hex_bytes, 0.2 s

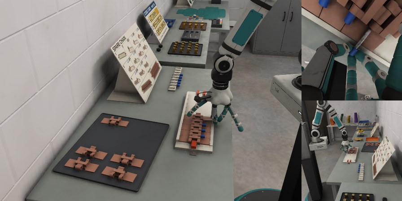R 258 672 1009, 1 100 0, 51 0 86, 9, tips 0 -13 147, 107 -35 134, 8 11 147, -7 10 147, -107 -35 134. Base. Camera 703, -1 50 87, 100 2 0

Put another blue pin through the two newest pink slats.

8227F57FD800800800FFF800800800800800800800800800800800800800800800800800800
